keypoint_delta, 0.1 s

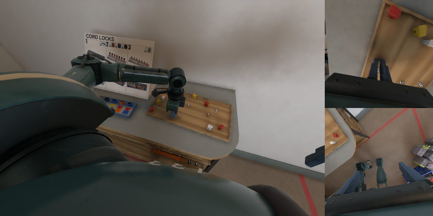R 336 249 51, 0 100 0, 77 0 -64, 110. L 53 483 394, 0 100 -1, 28 1 96, 8. Base. Head 40 48. Camera 1281, 0 74 67, 100 0 0

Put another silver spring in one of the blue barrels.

L500494500498500493502500507
